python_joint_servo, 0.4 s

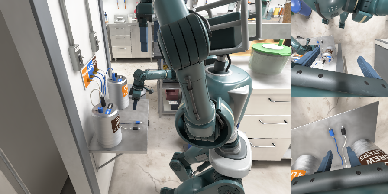R joints 61 36 -62 108 63 -97 46, 462 -123 171, 17 9 -98, -30 95 3, 42. L joints 169 26 -113 83 -22 115 -122, 259 126 635, 0 0 -100, 0 100 0, 110. Torso joints 324. Base. Camera 55 682 785, 33 -79 -52, -93 -37 -2
right.servo_j([1.062, 0.621, -1.086, 1.893, 1.107, -1.691, 0.796])
right.gripper.move(0.042)
left.servo_j([2.942, 0.450, -1.965, 1.445, -0.393, 2.009, -2.122])
left.gripper.move(0.110)
torso.move(0.324)
base.move(0.000, 0.000, 0.000)

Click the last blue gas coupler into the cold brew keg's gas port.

right.servo_j([1.032, 0.541, -1.180, 1.589, 1.176, -1.722, 0.676])
left.servo_j([2.942, 0.450, -1.965, 1.443, -0.392, 2.010, -2.122])
